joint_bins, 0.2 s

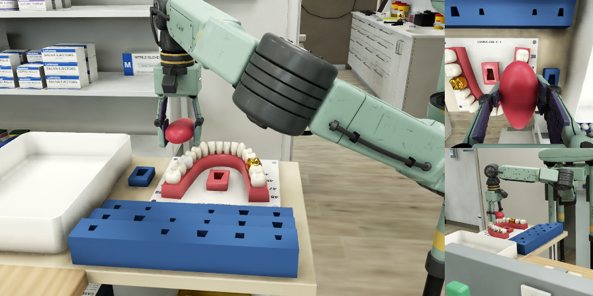R joints -17 116 81 92 64 97 -153, 648 -280 107, 1 0 -100, 96 -27 1, 55. Torso joints 618. Base. Camera 684 502 402, -14 -91 -38, -99 16 -1

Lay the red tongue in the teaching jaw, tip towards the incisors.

112 129 117 159 122 124 111 102 128 128 128 128
